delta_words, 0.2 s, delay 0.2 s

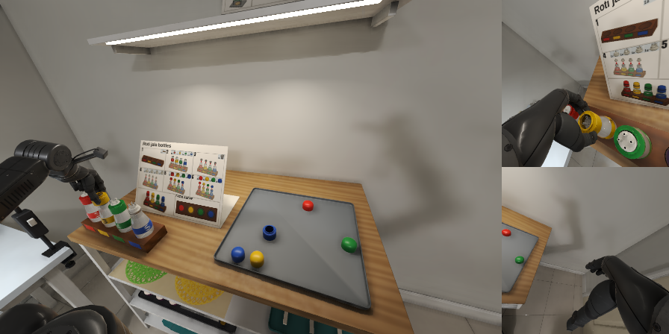R 376 104 113, 0 100 0, 64 0 77, 96, tips 15 -12 123, 21 106 124, 4 106 125, -13 107 122, -28 104 102. L -548 352 492, 0 100 -2, 47 -2 -88, 37, tips 16 -20 125, 23 -72 125, 7 -72 125, -10 -43 56, -22 -42 51. Base. Camera 512, -3 49 87, 100 7 0

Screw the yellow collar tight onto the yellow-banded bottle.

R right 0 tipaway 0t500500500 L down 6 near 1 tipaway 10 tipleft 5 close 15t502467489i498517495m500516494r500500500l501500500 B500500500
